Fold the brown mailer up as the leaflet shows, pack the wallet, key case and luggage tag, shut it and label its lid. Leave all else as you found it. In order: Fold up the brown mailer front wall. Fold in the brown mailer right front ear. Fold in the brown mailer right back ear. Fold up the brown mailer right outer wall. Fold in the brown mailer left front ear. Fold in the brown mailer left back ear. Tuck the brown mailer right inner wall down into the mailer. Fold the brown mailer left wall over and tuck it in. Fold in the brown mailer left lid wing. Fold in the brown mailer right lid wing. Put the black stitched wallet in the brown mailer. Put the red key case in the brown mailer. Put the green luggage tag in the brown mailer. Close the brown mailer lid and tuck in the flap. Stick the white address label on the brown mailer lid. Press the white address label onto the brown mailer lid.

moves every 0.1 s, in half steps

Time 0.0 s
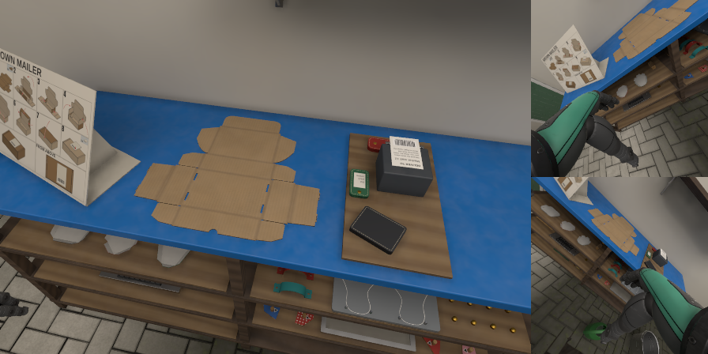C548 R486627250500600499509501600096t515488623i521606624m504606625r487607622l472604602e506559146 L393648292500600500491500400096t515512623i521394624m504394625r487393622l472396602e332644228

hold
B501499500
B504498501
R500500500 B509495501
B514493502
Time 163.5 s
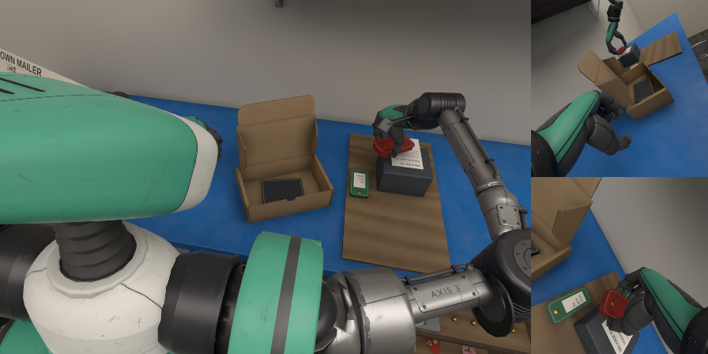C548 R573646409509599507464497593046t514511624i521571625m504573626r487570621l473568609e580603302 L462647396520598507408521467039t515481624i521426625m503426625r487425622l473424609e355629359

R486502440498458501500
R486500440500458500500
R484500441501458502500
R479502444499458503500
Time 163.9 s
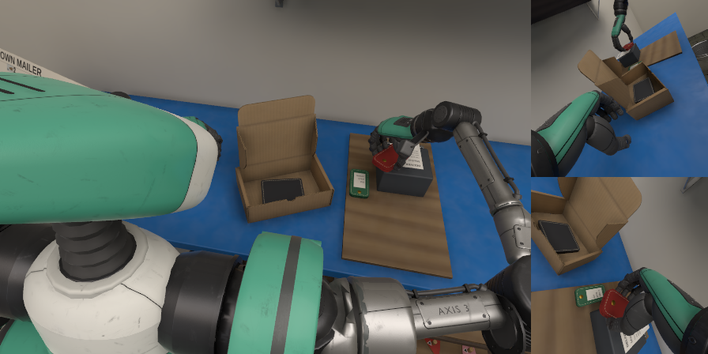C548 R570646398507599509439497579046t514511624i521571625m504573626r487570621l473568609e582603294 L462647396520598507408521467039t515481624i521426625m503426625r487425622l473424609e355629359

R472502449498458501500
R462502456498458501500
R454502466500458500500
R447502476500458500500
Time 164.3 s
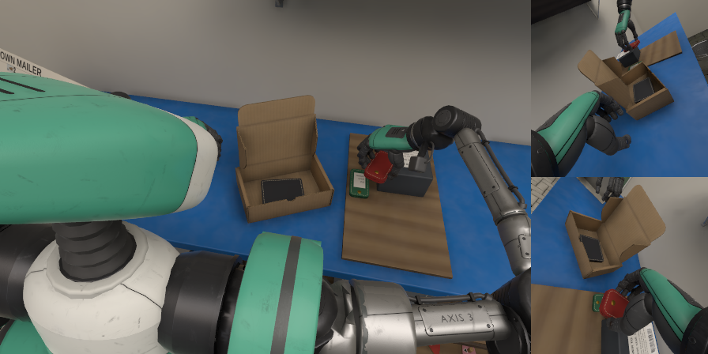C548 R562647390504599511419497558046t514511624i521571625m504573626r487570621l473568609e582603290 L462647396520598508408521467039t515481624i521426625m503426625r487425622l473424609e355629359

R443504482498460501500
R442502485498460501500e499498522
R442502485498460501500e498496525
R442500485500458500500e498494525
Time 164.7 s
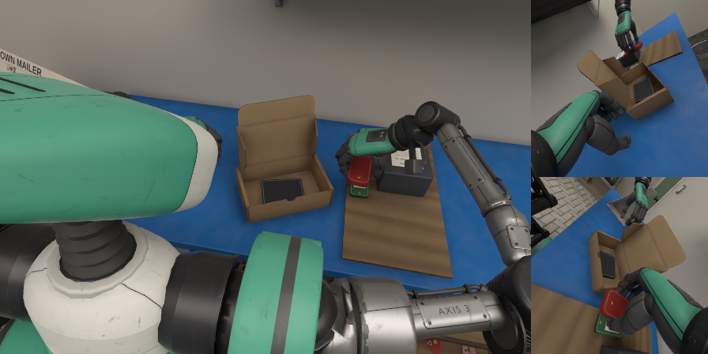C548 R550647386501599511406497533046t514511624i521571625m504573626r487570621l473568609e582603293 L462647396520598508408521467039t515481624i521426625m503426625r487425622l473424609e355629359

R442504485500458500500e496500530
R442502485500458500500
R442502485500460500500
R442502485500462500500
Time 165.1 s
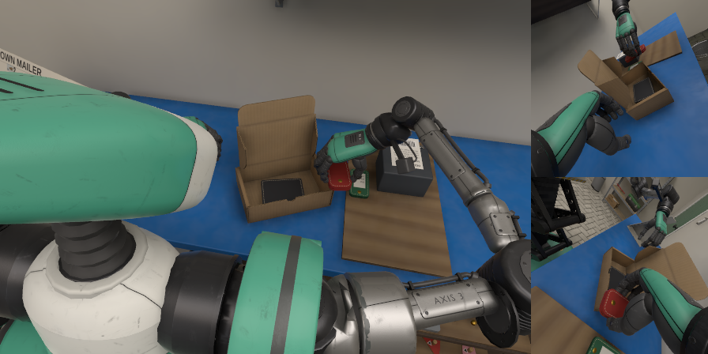C548 R538648383498599511400498505046t514511624i521571625m504573626r487570621l473568609e581603299 L462647396520598508408521467039t515481624i521426625m503426625r487425622l473424609e355629359

R440502486498470501500
R440502486498478501500i500493499
R440502486
R442502489
